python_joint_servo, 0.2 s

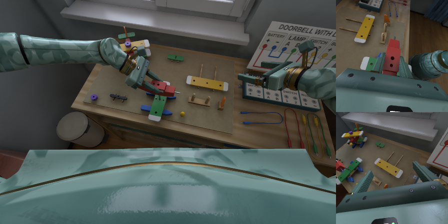R joints -10 59 4 122 -128 48 -19, 454 -322 1020, 71 41 -57, 50 -87 0, 110. L joints 84 36 -110 92 -56 45 -93, 426 39 963, -17 -74 -65, -97 23 -1, 36. Torso joints 405. Base. Camera 104 0 1418, 41 0 -91, 0 -100 0
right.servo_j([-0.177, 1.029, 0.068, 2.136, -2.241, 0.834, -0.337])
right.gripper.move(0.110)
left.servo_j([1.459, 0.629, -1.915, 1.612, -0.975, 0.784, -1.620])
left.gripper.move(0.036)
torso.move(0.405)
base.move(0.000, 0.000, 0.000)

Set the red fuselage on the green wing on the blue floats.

left.servo_j([1.455, 0.627, -1.913, 1.606, -0.974, 0.785, -1.625])
left.gripper.move(0.026)
